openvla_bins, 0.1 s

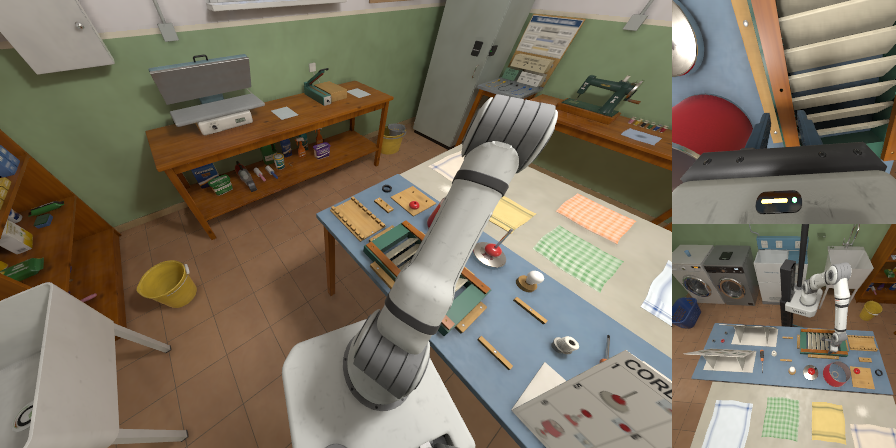R 390 60 854, 1 66 75, -87 37 -32, 38. Base. Camera 772, 0 -66 -75

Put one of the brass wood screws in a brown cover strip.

119 113 139 128 143 145 51 128 128 128
